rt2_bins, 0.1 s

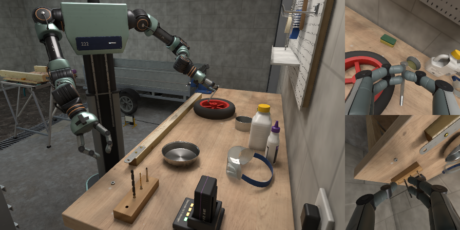R 726 -88 994, 63 36 -69, -20 93 30, 21, tips 0 -20 145, 12 19 146, -12 18 147. L 429 548 1055, 48 69 -54, 88 -36 32, 0, tips 0 11 129, 12 -7 130, -12 -7 130. Camera 1409 -112 1390, -86 35 -38, 38 93 0

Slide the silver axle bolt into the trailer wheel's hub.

0 128 128 128 128 128 128 213 128 128 128 128 128 128 128 128 128 115 139 130 148 132 125 254 128 128 128 128 128 128 128 128 128
